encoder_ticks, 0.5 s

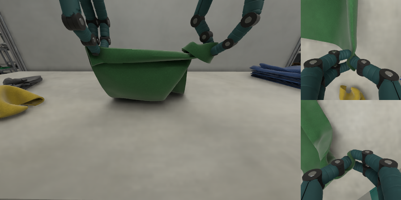R joints 129 68 -82 128 99 -84 -137, 418 -121 952, 19 -2 -98, -69 -71 -12, 0, tips 0 -7 142, 12 7 144, -12 8 145. L joints 123 65 -75 128 -83 87 -90, 416 104 949, 19 -1 -98, -98 1 -19, 0, tips 0 6 142, 12 -7 144, -12 -6 144. Torso joints 387. Base. Head 0 25. Camera 188 0 944, 91 0 -42, 0 -100 0
3517,2825,1114,3510,3173,1093,490,0,0,-7,142,12,7,144,-12,8,145,3450,2791,1197,3507,1103,3038,1026,0,0,6,142,12,-7,144,-12,-6,144,387,0,0,2048,2049,2332

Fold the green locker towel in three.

3484,2815,1097,3546,3178,1116,703,0,0,16,128,12,-12,134,-12,-12,135,3409,2786,1184,3555,1093,3015,1067,0,0,-17,127,12,12,134,-12,13,134,387,0,0,2048,2049,2331
